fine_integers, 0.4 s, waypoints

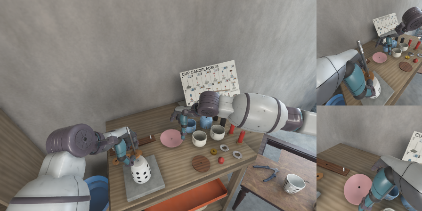R 795 -211 93, 9 30 -95, 96 -28 0, 86, tips 21 -14 152, 22 130 153, 9 55 93. L 722 63 185, -27 -25 -93, -78 62 6, 17, tips 24 -31 134, 26 -82 136, 9 -55 84. Camera 374 142 652, 69 -41 -59, -57 -82 -10
79476,-21115,9310,-23421,-17514,-3804,8552,2113,-1369,15166,2196,12969,15274,868,5478,9345,72235,6262,18542,12206,-24913,1583,1713,2449,-3126,13389,2558,-8237,13559,852,-5522,8354

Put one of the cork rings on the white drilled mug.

79381,-21172,9276,-23421,-17515,-3808,8514,2122,-1303,15240,2187,12982,15296,871,5476,9332,72219,6243,14542,12228,-24928,1602,1427,2434,-3298,13289,2573,-7890,13456,854,-5503,8299
